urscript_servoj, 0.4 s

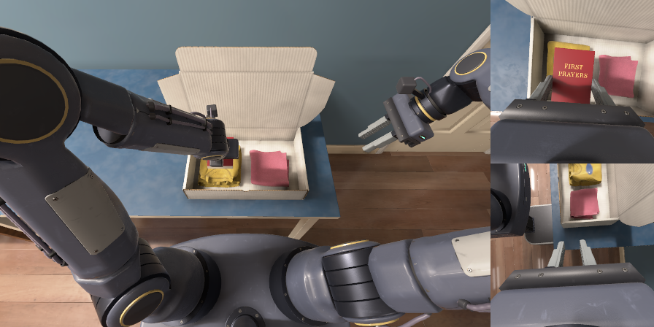R joints 79 14 65 102 -4 75 -104, 367 -304 270, 0 50 -87, 100 1 0, 30. L joints -44 29 -16 127 -61 24 82, 403 70 154, 41 1 -91, 0 -100 -1, 74. Torso joints 521. Base. Head 0 60. Camera 37 -5 738, 50 0 -87, 0 -100 0
servoj([1.3872, 0.2493, 1.1359, 1.7746, -0.0634, 1.3090, -1.8207]) # right
rq_move(187) # right
servoj([-0.7670, 0.4995, -0.2860, 2.2221, -1.0579, 0.4266, 1.4254]) # left
rq_move(83) # left
set_torso([0.521])
set_base([0.000, 0.000, 0.0000])
set_head([-0.0009, 1.0513])

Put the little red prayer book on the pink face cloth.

servoj([1.3884, 0.2505, 1.1351, 1.7734, -0.0642, 1.3098, -1.8227]) # right
servoj([-0.7688, 0.4997, -0.2849, 2.2212, -1.0567, 0.4284, 1.4263]) # left
rq_move(98) # left
set_base([-0.003, -0.008, 0.0000])
